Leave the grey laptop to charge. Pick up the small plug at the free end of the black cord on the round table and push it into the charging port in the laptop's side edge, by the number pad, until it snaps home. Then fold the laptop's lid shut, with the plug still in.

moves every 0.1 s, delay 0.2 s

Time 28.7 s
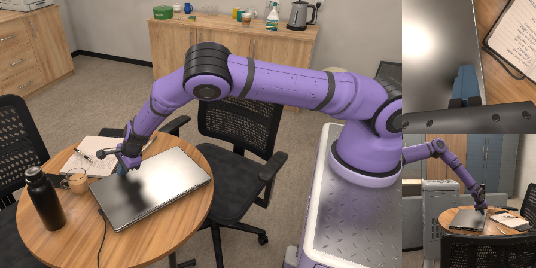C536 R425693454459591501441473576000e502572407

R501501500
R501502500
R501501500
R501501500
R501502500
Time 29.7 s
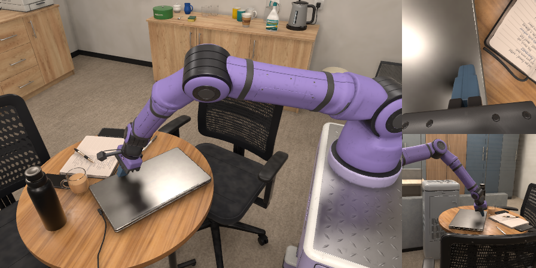C536 R425694454459591501441473576000e502573408

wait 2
R501488500500500500512
R503476499500500500535
R509467498
R517466497500500500533
R522464496e514463491
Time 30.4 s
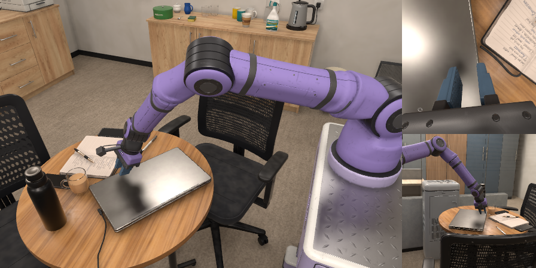C536 R426686453459591501441473576035e504565407

R524464495500500500525e515464490
R524465495
R523468495500500500515
R519474496
R514480497
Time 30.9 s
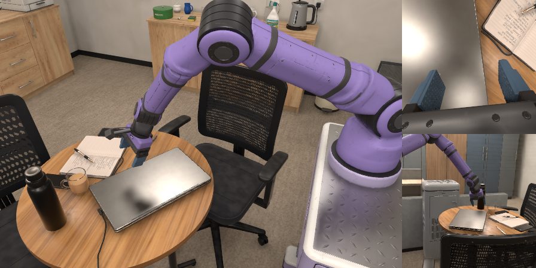C536 R438667451459591501442472576094e513545403

R508489498
hold
R501499500
hold
hold
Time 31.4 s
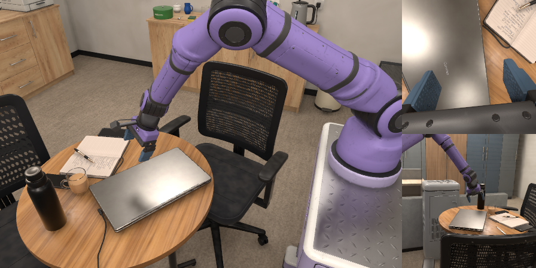C536 R442662450459591501442473576094e516540402

hold
hold
hold
hold
hold
